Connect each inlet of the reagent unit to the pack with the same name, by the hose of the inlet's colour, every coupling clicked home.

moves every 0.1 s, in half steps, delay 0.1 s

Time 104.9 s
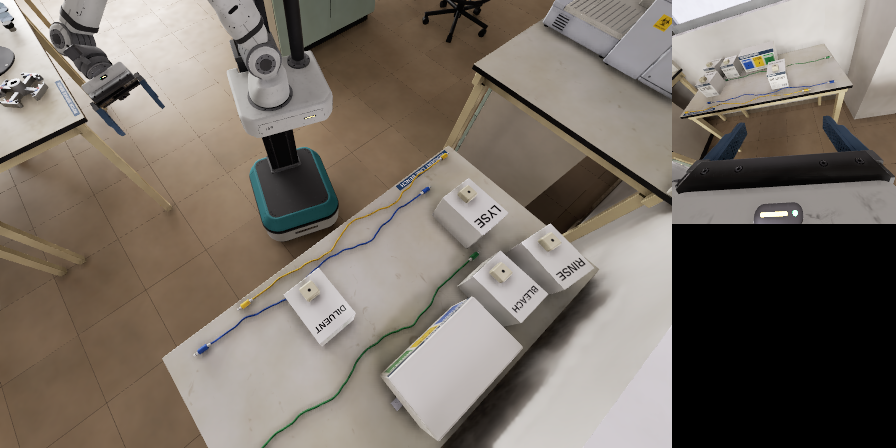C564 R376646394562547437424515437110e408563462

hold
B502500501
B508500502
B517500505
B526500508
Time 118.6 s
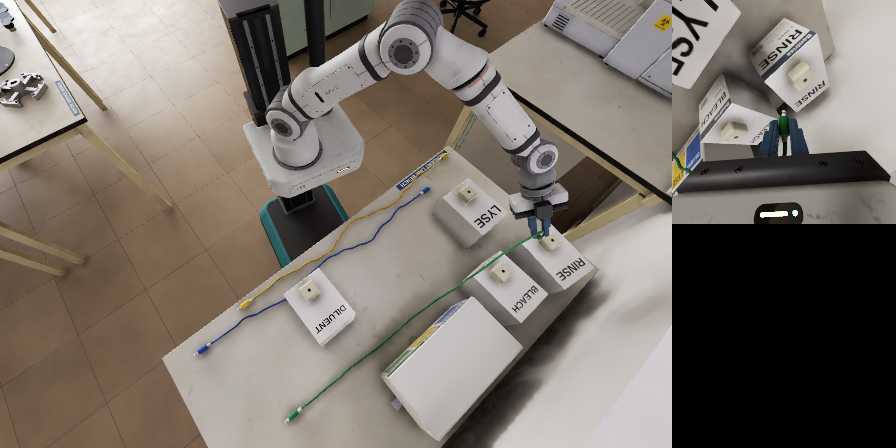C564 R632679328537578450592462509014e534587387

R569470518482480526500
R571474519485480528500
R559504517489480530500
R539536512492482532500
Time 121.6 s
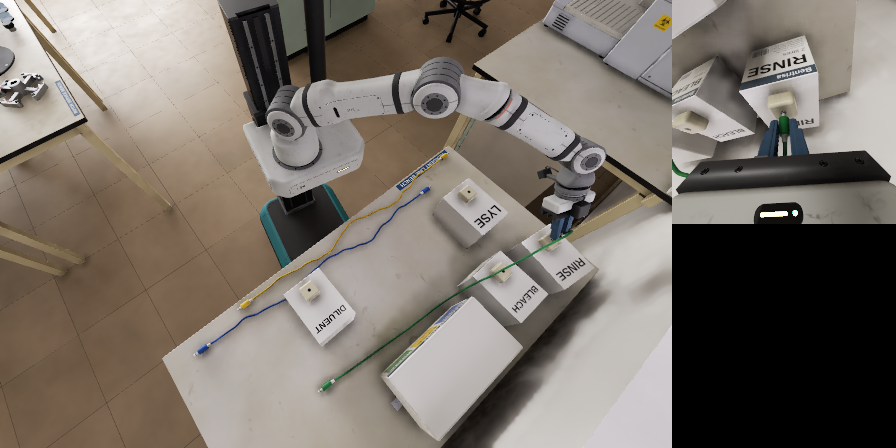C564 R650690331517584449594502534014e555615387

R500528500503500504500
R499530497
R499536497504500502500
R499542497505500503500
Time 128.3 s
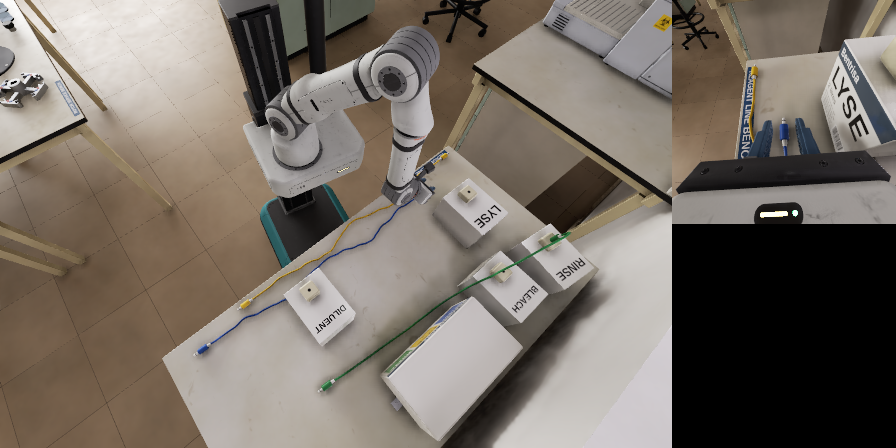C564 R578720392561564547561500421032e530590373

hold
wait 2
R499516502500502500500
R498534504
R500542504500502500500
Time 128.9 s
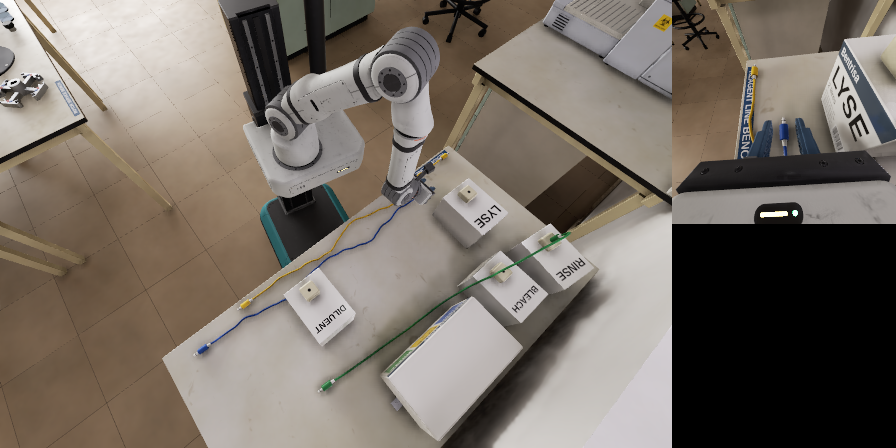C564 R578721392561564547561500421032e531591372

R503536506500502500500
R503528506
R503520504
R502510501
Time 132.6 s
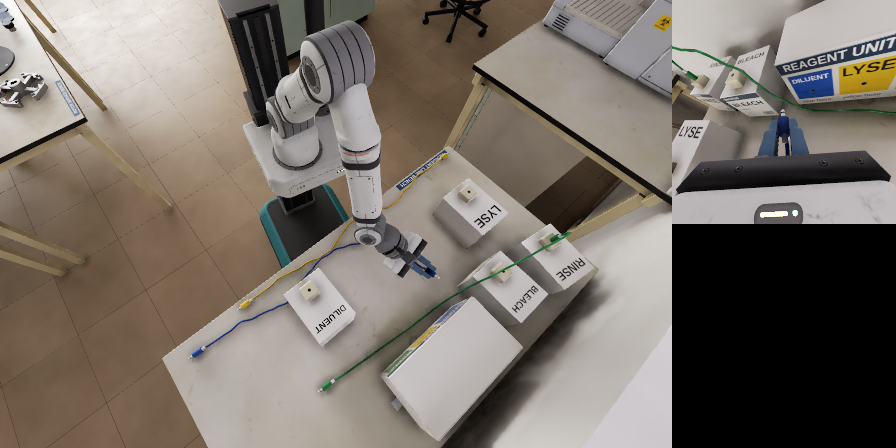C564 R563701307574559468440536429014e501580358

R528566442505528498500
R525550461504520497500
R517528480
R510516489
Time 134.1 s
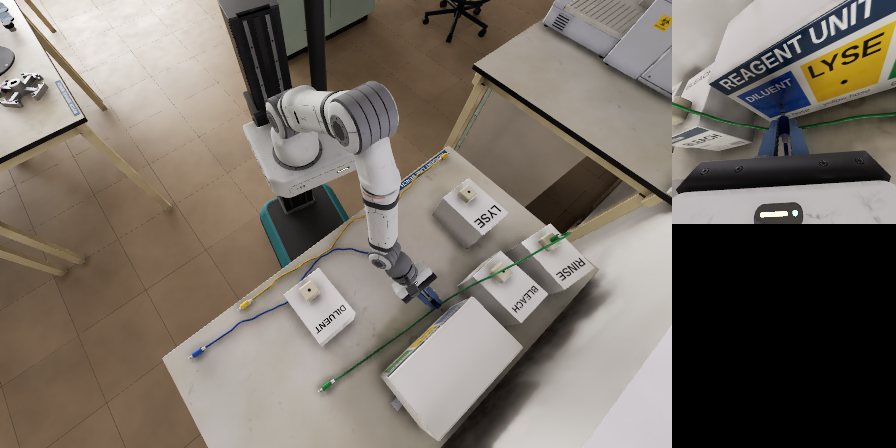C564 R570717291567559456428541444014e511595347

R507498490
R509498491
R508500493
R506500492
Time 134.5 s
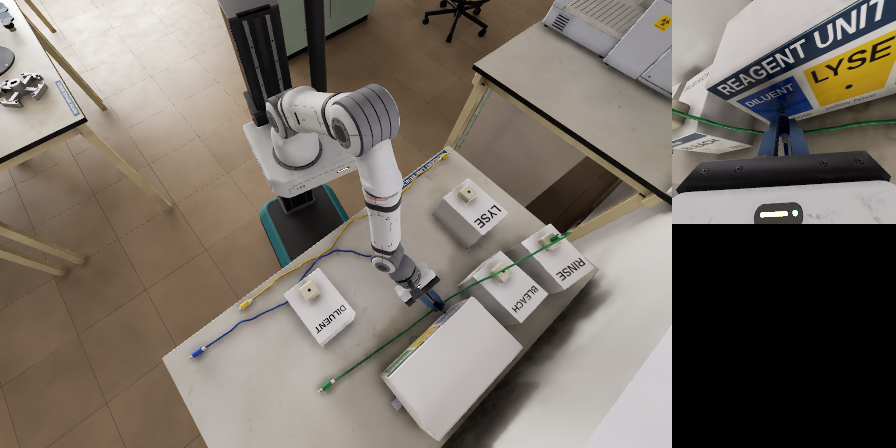C564 R572717290568559456428541444014e512596346

R506500492498500499500
R509500491
R511500488
R515500485498502499500
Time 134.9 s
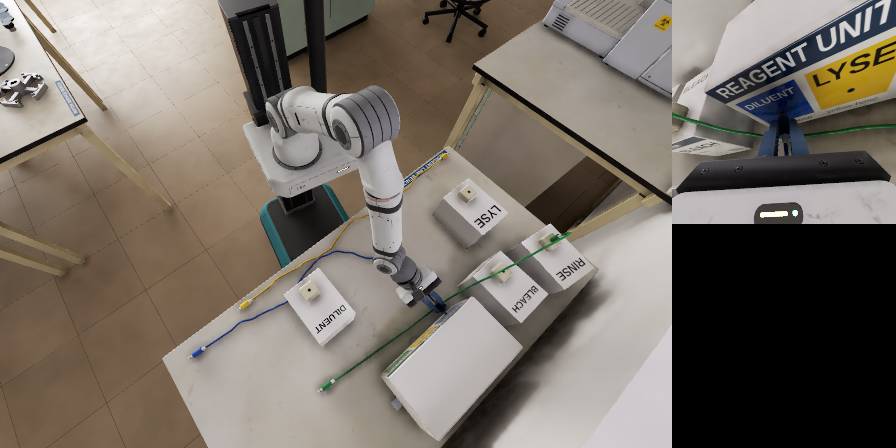C564 R573717289568559456428541444014e512597346

R516500482497502496500
R516500482
R518500478
R522500475496502498500
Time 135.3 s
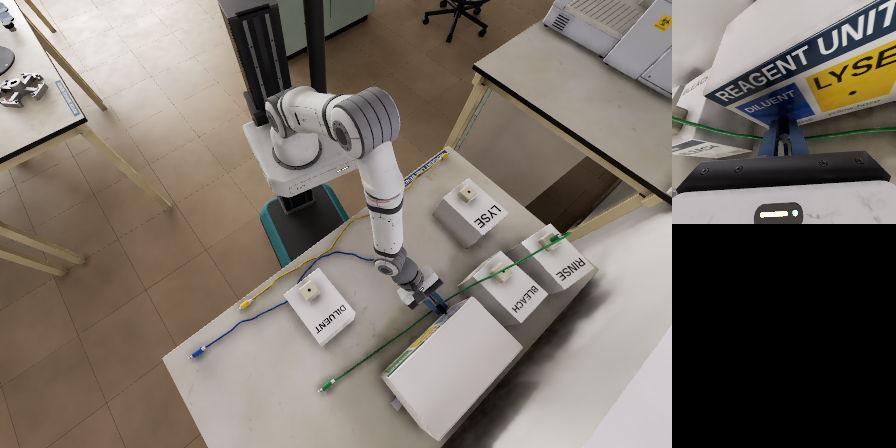C564 R573717288568559456428541444014e512598346

R526502473
R527502469496504495500
R527502469
R523502474
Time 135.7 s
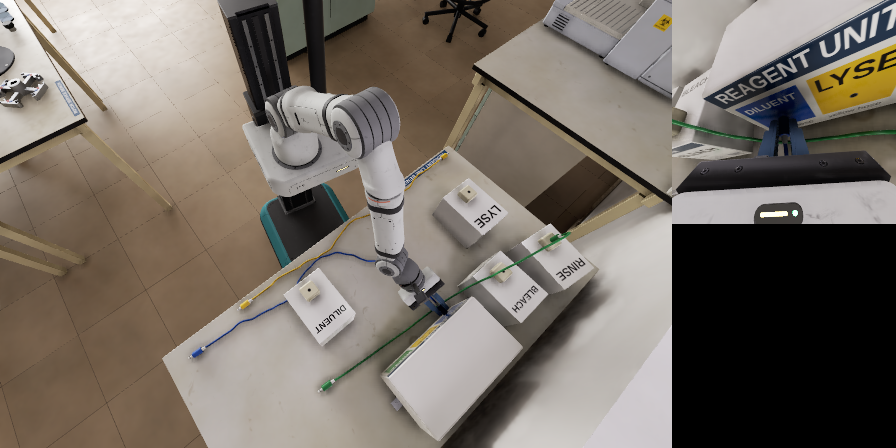C564 R574717287568559456428541444014e513598345

R512500486498500499500
R505498494
R500498500500500500500
R496498503
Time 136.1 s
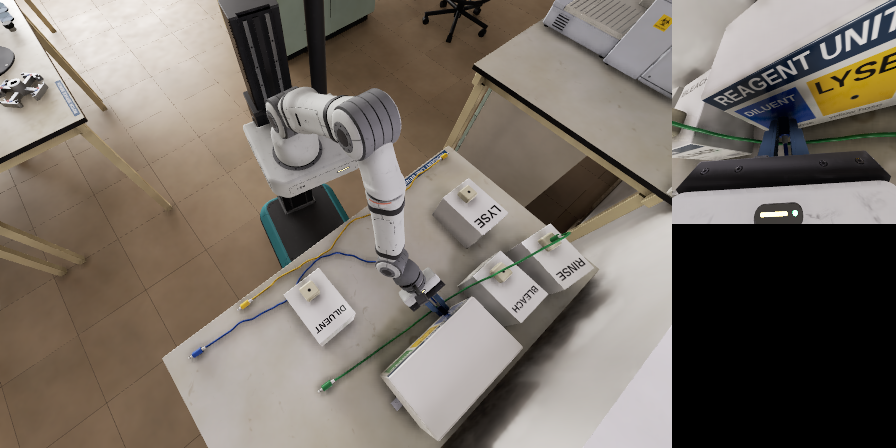C564 R574717287568559456428541444014e513598346

hold
R495498504500500500500
hold
hold
R495498504500500500518
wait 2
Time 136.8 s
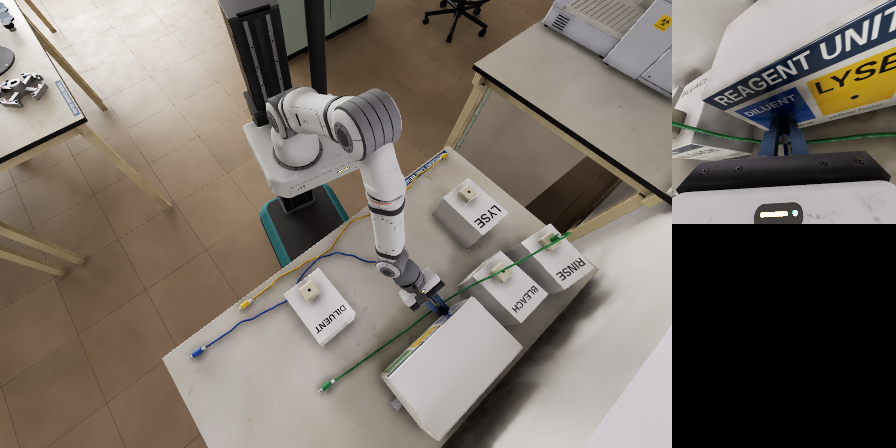C564 R574717287568559456428541444015e513598346

hold
hold
hold
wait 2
R490484511
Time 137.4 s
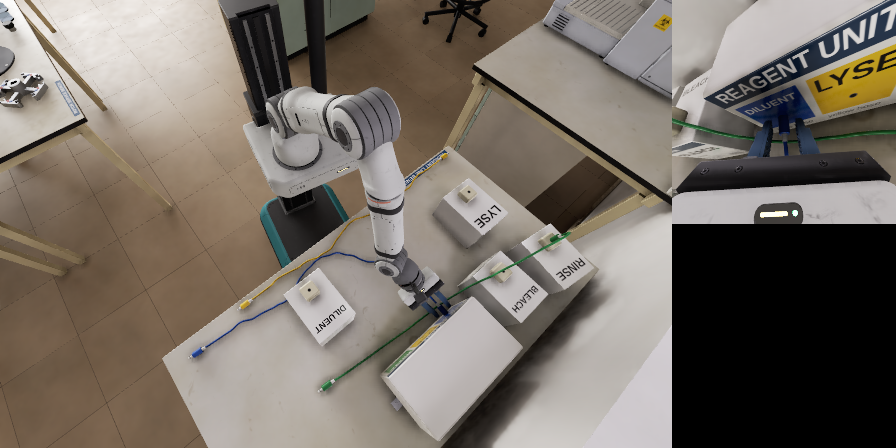C564 R574717287568559456428541444032e512597346

R480464526499498502500
R468438544495494502500
R466424561492490503500
R475424577491486504500
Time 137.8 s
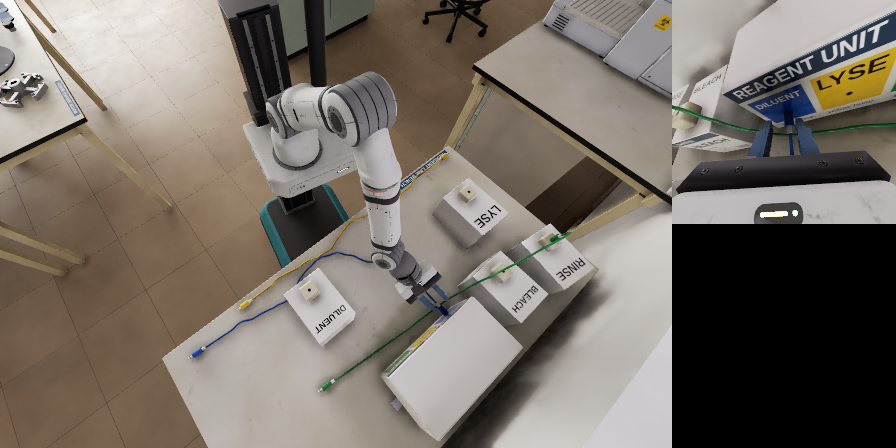C564 R570710292568559457429539442032e509591350

R494430589491480504500
R513440600489474503500
R522448604487472502500
R528460610487470502500
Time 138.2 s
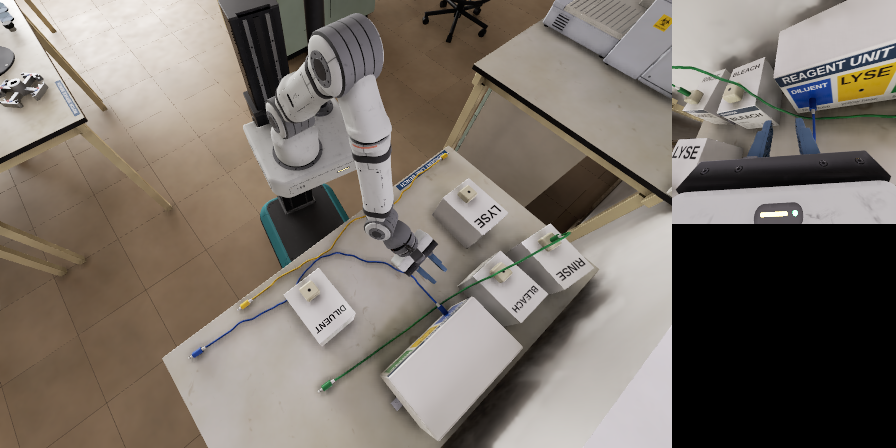C564 R568696309572558462436533431032e503577364

R531470613489468503500
R530482615491464504500
R531492618491464504500
R531498618491462504500
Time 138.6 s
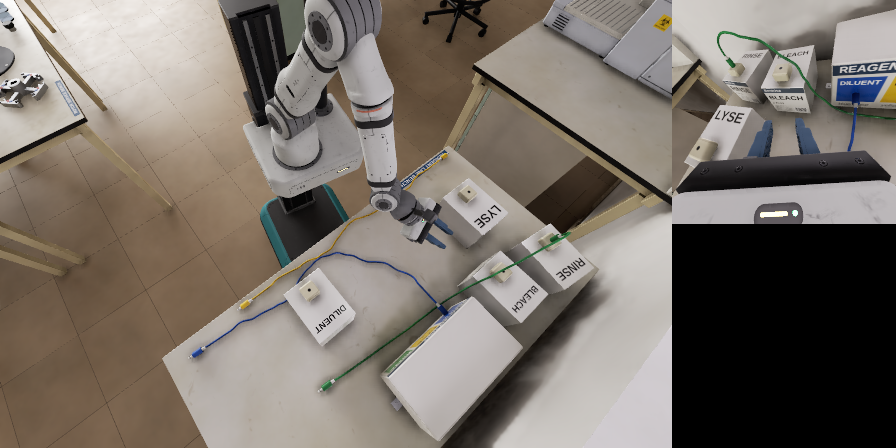C564 R575689332578557474453525416032e502571376

R531500618491462504500
R529500617490462502500
R529500617490462502500
R528500614488460501500
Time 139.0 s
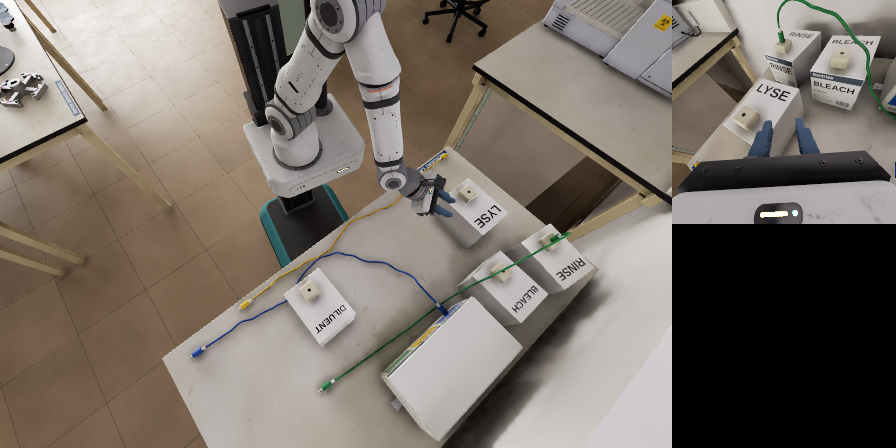C564 R581689356581558490476518405032e505569384

R526500613489460499500
R526500613490460497500
R526502613490462497500
R527508612490462497500
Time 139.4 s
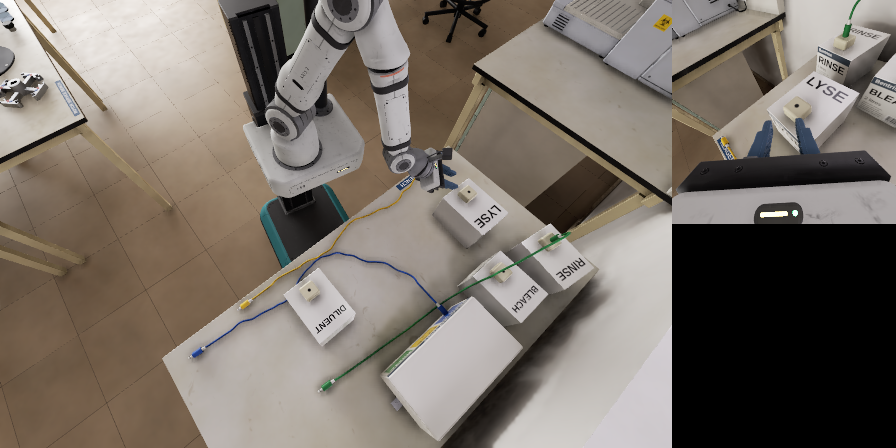C564 R587689379581558508503510401032e509568391

R525516611492462498500
R525532608493460501500
R522548604492462503500
R520564599494464503500
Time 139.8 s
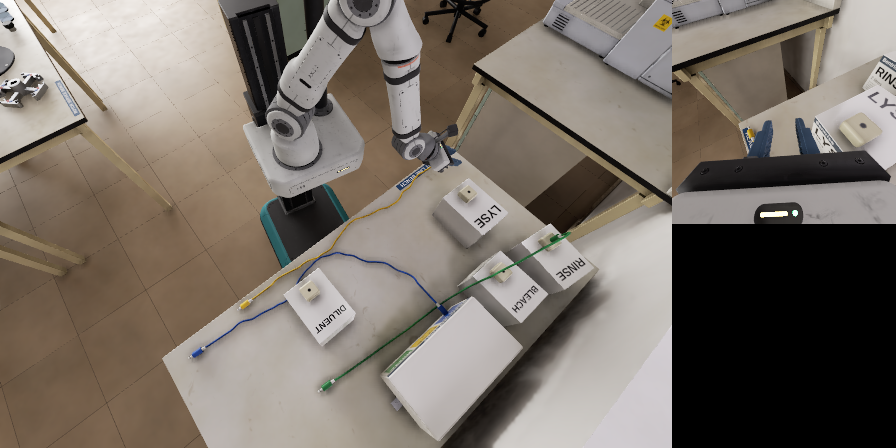C564 R593692402577559526530503405032e516571397

R519572593494466503500
R518580586495468504500
R516582576495472504500
R514572555496480503500
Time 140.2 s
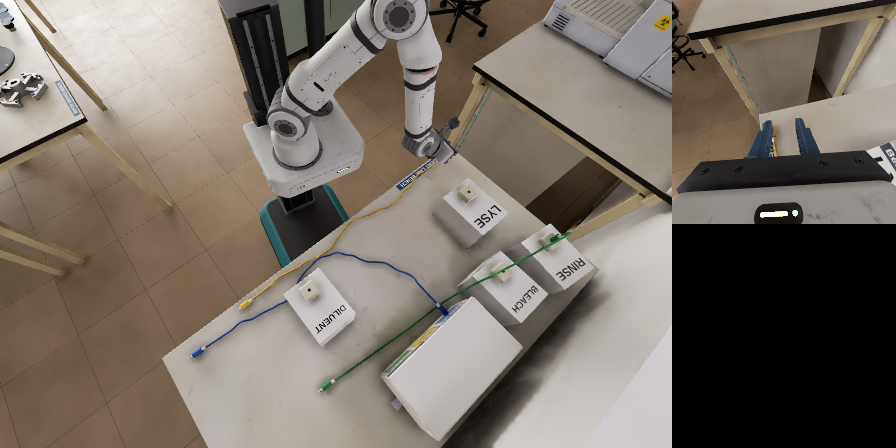C564 R597707421567562541552500414032e531581402

R513556532498486504500
R508536515499492502500
R504522505
hold
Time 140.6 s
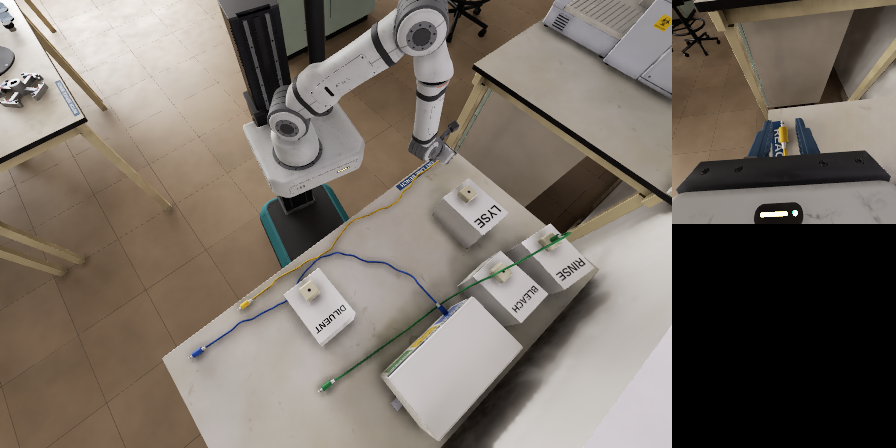C564 R600719429561564547561500421032e542591404

hold
hold
hold
hold
R499514497500498500500
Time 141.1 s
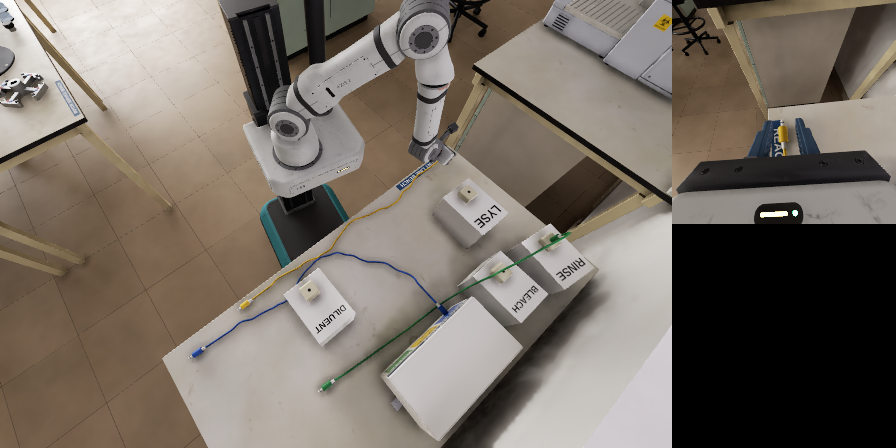C564 R600720429561564547561500421032e543592404

R498526495500496500500
R498532495
R501528498
R501522503
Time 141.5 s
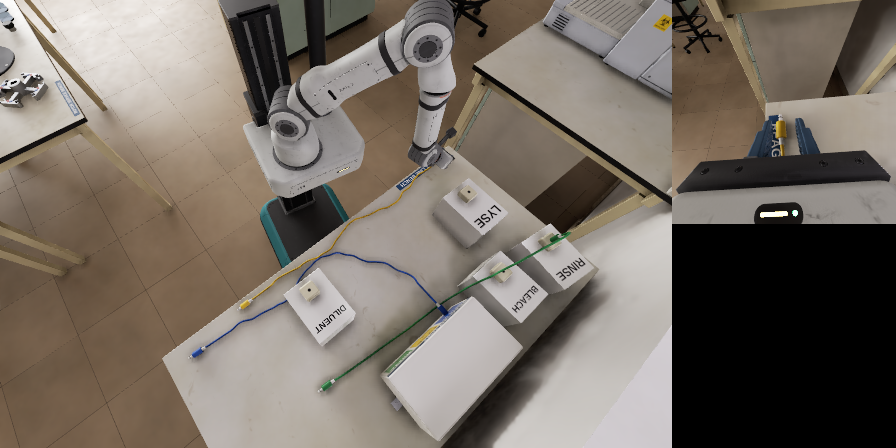C564 R600725428560564548563500422032e545595403

R504516502
R506508497
R509502491
R509500491
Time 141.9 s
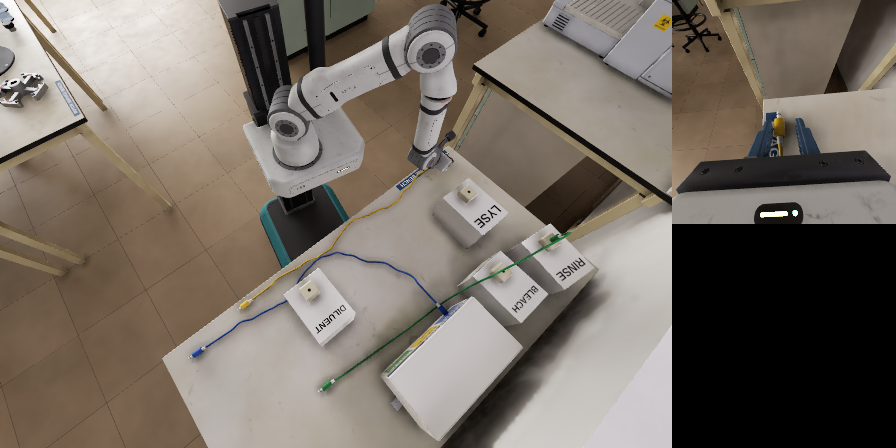C564 R601728428560564548563500422032e548598403

R506504492
R503508495
R501510498
R500508500
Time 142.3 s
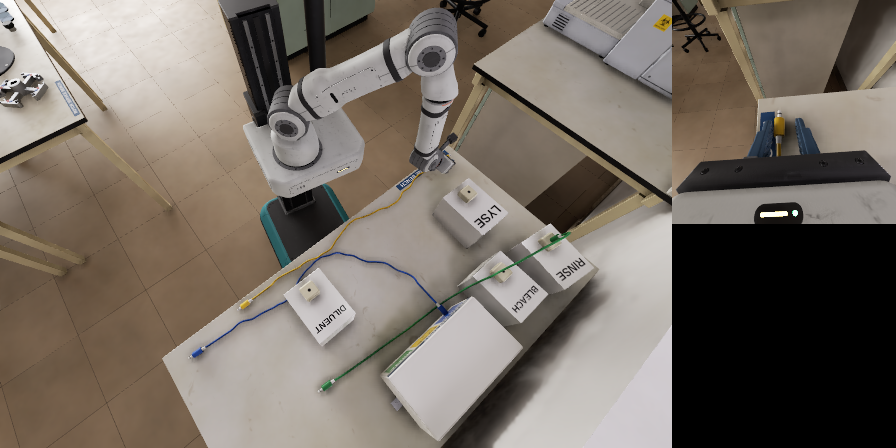C564 R602729426560564548563500422032e548599401

hold
hold
R500498500500500500468
hold
hold
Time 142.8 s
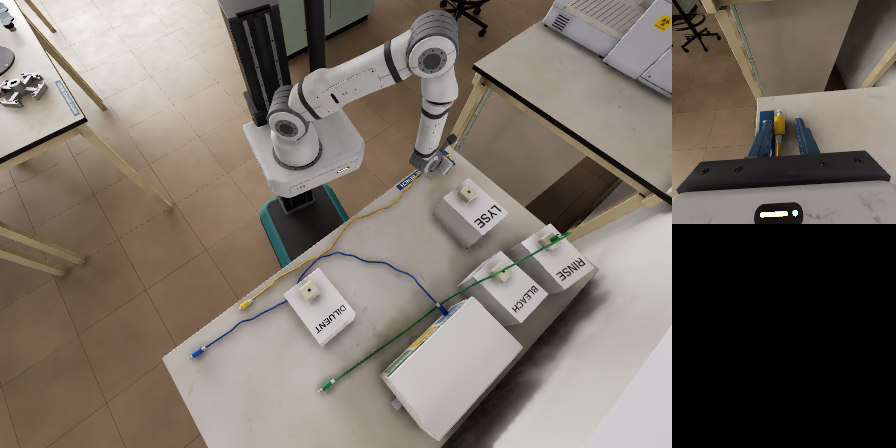C564 R602729426560564548563500422032e549600401

hold
hold
hold
hold
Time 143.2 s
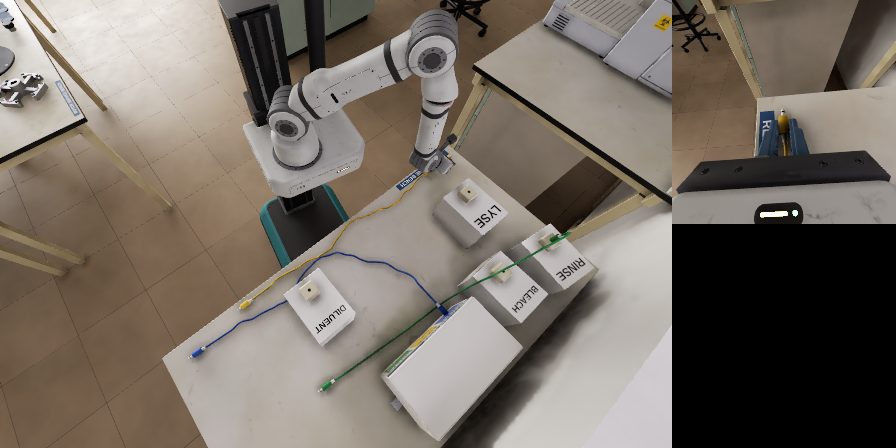C564 R602729427560564548563500422014e549600401

hold
R495482497498498499500
R490464493494496499500
R486448488484490496500
R485442485474484493500
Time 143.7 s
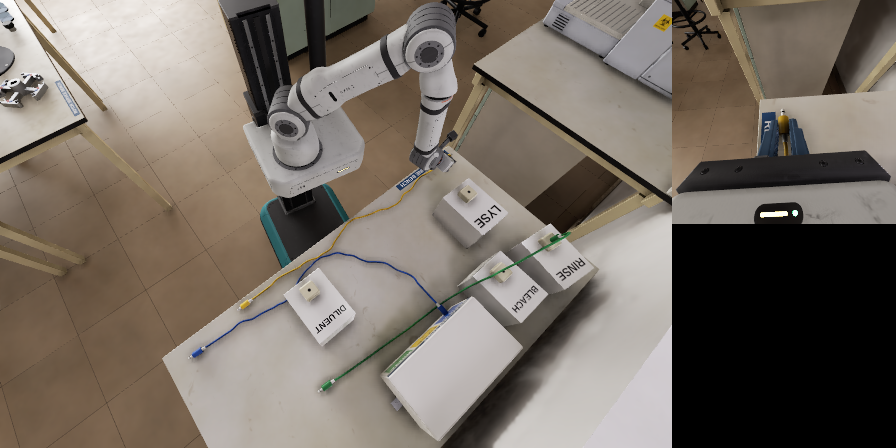C564 R601725426559565547564497423014e547597401

R485442485468480492500
R487446486466480491500
R490448485469480490500
R492450485469480490500
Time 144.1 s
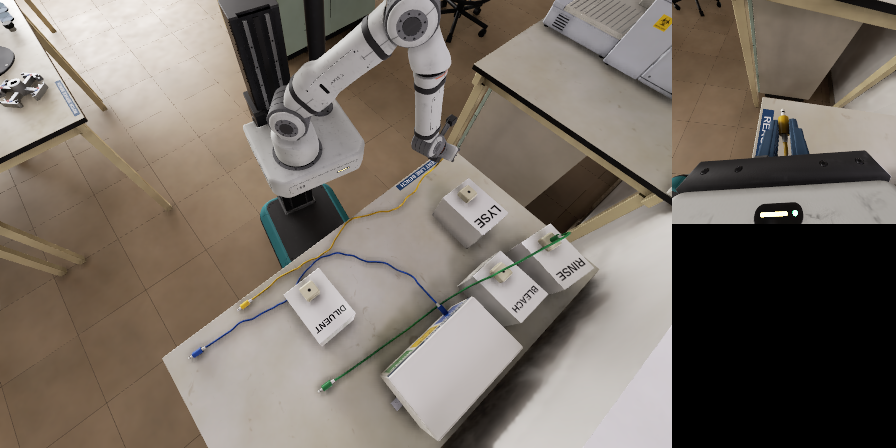C564 R598713423557572540573478436014e536584403

R493452483468480492500
R494454481466482491500
R498454478466482491500
R499456477468482492500
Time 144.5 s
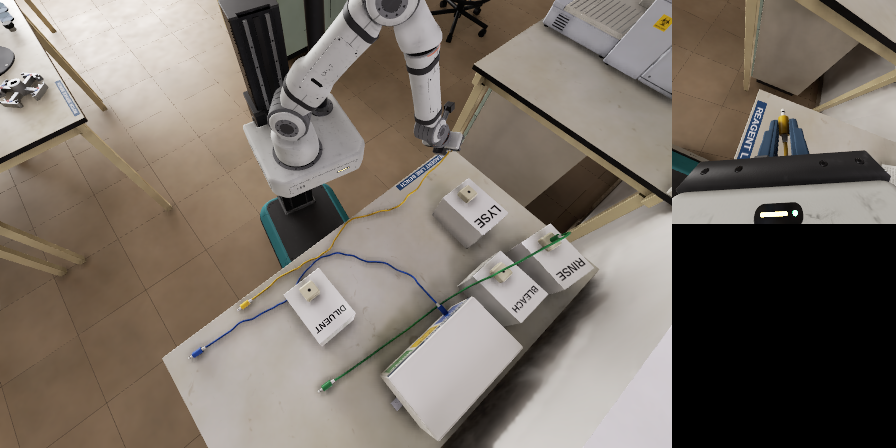C564 R597704419557576531579460454014e525576406

R502456474467482494500
R503458472465482493500
R503460468465484493500
R503464463464486495500
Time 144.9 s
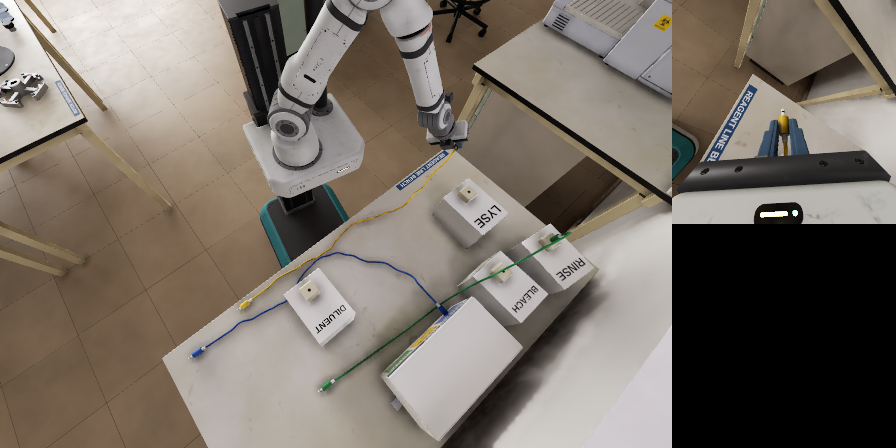C564 R597695413557580520582448475014e516570407

R504474454464486499500
R504482450463486501500
R504488446464488504500
R506486446464488504500
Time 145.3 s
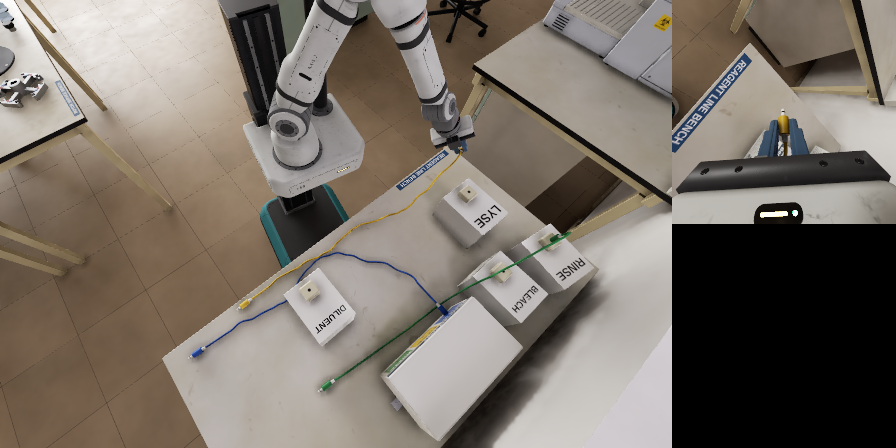C564 R597690404556583505583444498014e510567408

R506482446463488505500
R506478446463488505500
R505474448463488505500
R504470450463488505500
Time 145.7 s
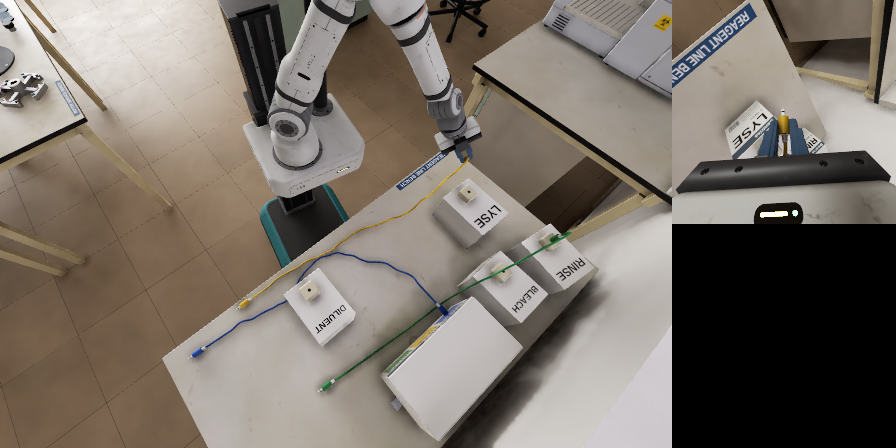C564 R598687393553584488584449519014e508566408

R504466450462490507500
R504462450462490507500
R504462450464490508500
R503462447464490508500
